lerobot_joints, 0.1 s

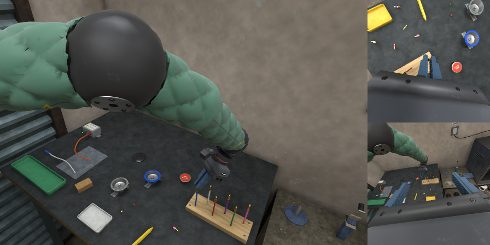R joints 46 47 -24 137 -108 63 12, 637 -120 560, 53 78 -34, 83 -55 5, 110. L joints 104 -16 142 79 45 75 -27, 790 340 143, -49 -11 -86, -19 98 -1, 7. Torso joints 818. Camera 648 -154 727, 12 83 -54, 99 -11 6
{"right_j1.pos": 46.4, "right_j2.pos": 47.2, "right_j3.pos": -24.1, "right_j4.pos": 136.9, "right_j5.pos": -107.9, "right_j6.pos": 62.8, "right_j7.pos": 11.5, "right_grip.pos": 100, "left_j1.pos": 104.1, "left_j2.pos": -16.2, "left_j3.pos": 141.6, "left_j4.pos": 79.3, "left_j5.pos": 45.0, "left_j6.pos": 74.8, "left_j7.pos": -26.7, "left_grip.pos": 6, "t1.pos": 817.9}

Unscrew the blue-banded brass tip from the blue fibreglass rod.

{"right_j1.pos": 46.2, "right_j2.pos": 47.3, "right_j3.pos": -24.0, "right_j4.pos": 136.9, "right_j5.pos": -107.8, "right_j6.pos": 62.6, "right_j7.pos": 11.4, "right_grip.pos": 100, "left_j1.pos": 105.0, "left_j2.pos": -12.7, "left_j3.pos": 142.3, "left_j4.pos": 81.8, "left_j5.pos": 56.9, "left_j6.pos": 76.3, "left_j7.pos": -6.7, "left_grip.pos": 0, "t1.pos": 818.6}
